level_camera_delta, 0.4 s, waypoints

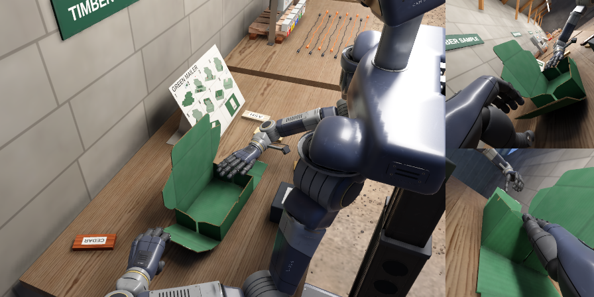R 46 911 938, -39 79 -48, -52 -62 -59, 27, tips 49 106 75, 26 141 100, 4 154 102, -17 145 97, -39 121 88. L -157 786 554, 9 80 59, -13 60 -79, 43, tips 15 -18 124, 21 -76 125, 4 -76 125, -12 -77 122, -27 -79 110. Base. Camera 1767, -1 63 78, 100 1 0

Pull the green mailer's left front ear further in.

R497505503503501502501t499499502i501502497r499500500l499500499 L500500500500500500501t500500500m500500500l500500500 B500500500
